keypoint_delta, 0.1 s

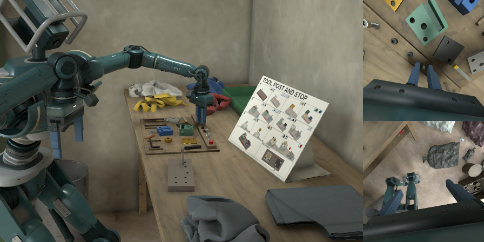R -290 460 1147, 0 100 0, -25 0 -97, 110. L 89 673 1973, 1 100 0, -61 1 79, 20. Base. Camera 1519, 0 32 95, 100 0 0

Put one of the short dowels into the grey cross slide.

R500500500 L500504500500501500500501500 B500500500
